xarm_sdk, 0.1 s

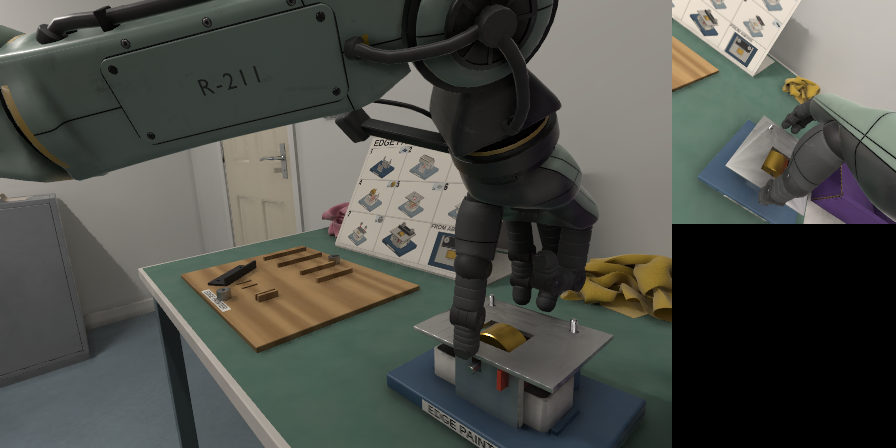R 640 -438 91, 1 7 -100, 100 -9 1, 104, tips 20 -4 149, 30 118 150, 8 121 150, -13 48 80. Camera 310 -566 251, 68 70 -20, 71 -70 -7
arm.set_servo_cartesian([639.6, -437.9, 90.6, 179.6, -4.3, 85.0])
arm.set_gripper_position(766)
arm.move_thumb(20.0, -3.9, 148.7)
arm.move_index(30.3, 117.5, 150.3)
arm.move_middle(7.7, 120.7, 150.0)
arm.move_ring(-13.3, 48.3, 79.6)

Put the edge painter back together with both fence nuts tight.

arm.set_servo_cartesian([641.7, -423.4, 104.5, 180.4, -4.6, 91.8])
arm.set_gripper_position(631)
arm.move_thumb(19.0, 7.0, 148.7)
arm.move_index(30.3, 107.6, 150.3)
arm.move_middle(7.7, 109.7, 150.0)
arm.move_ring(-13.3, 48.3, 79.7)
